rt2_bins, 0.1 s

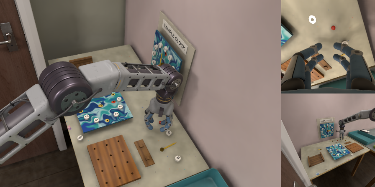R 1004 119 863, -7 -5 -100, 84 -54 -3, 29, tips 18 -23 146, 18 22 146, -18 22 146, -18 -22 147. Base. Camera 630 -412 1723, 32 60 -73, 91 -40 7

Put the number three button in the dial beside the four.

0 135 121 127 126 130 103 196 128 128 128 128 128 128 128 128 128 128 128 128 128 128 128
